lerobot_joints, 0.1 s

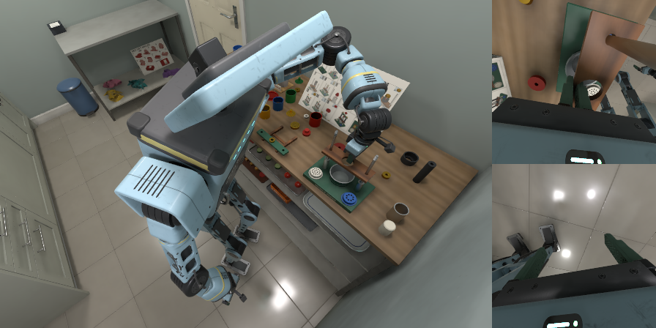R joints 19 23 -73 40 25 -20 51, 118 -300 393, 0 0 -100, -2 -100 0, 110. L joints 125 41 -118 105 -78 76 29, 462 225 989, -6 4 -100, -48 -88 -1, 6. Torso joints 476. Base. Camera 349 -409 1716, -29 53 -80, 92 38 -8
{"right_j1.pos": 19.0, "right_j2.pos": 22.8, "right_j3.pos": -73.0, "right_j4.pos": 39.7, "right_j5.pos": 25.0, "right_j6.pos": -20.0, "right_j7.pos": 51.4, "right_grip.pos": 100, "left_j1.pos": 125.2, "left_j2.pos": 41.3, "left_j3.pos": -117.6, "left_j4.pos": 104.6, "left_j5.pos": -78.5, "left_j6.pos": 75.5, "left_j7.pos": 29.5, "left_grip.pos": 5, "t1.pos": 475.8, "forward.pos": 0.0, "left.pos": 0.0, "turn_left.pos": 0.0}

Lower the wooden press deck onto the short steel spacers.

{"right_j1.pos": 19.0, "right_j2.pos": 22.8, "right_j3.pos": -73.0, "right_j4.pos": 39.7, "right_j5.pos": 25.0, "right_j6.pos": -19.9, "right_j7.pos": 51.4, "right_grip.pos": 100, "left_j1.pos": 124.5, "left_j2.pos": 41.1, "left_j3.pos": -117.9, "left_j4.pos": 104.7, "left_j5.pos": -79.2, "left_j6.pos": 75.0, "left_j7.pos": 29.5, "left_grip.pos": 5, "t1.pos": 475.8, "forward.pos": 0.0, "left.pos": 0.0, "turn_left.pos": 0.0}
